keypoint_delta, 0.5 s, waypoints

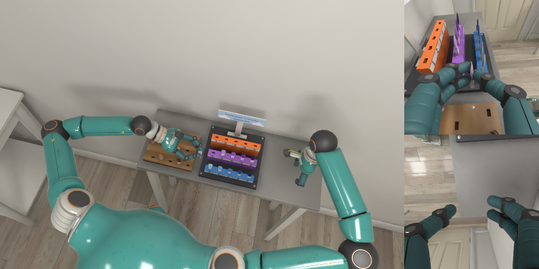R 351 1019 388, 0 100 1, 24 -1 97, 44, tips 0 -31 145, 12 30 146, -12 31 147. L 7 1095 494, 85 48 -22, -30 11 -95, 0, tips 0 9 145, 12 -8 147, -12 -9 146. Base. Camera 1198, 2 89 46, 100 -2 0

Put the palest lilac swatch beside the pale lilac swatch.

R500500500500500496502500505t500500500i500500500m500500500 L553496520502498504500498495t500491496i500508497m500505498 B500500500
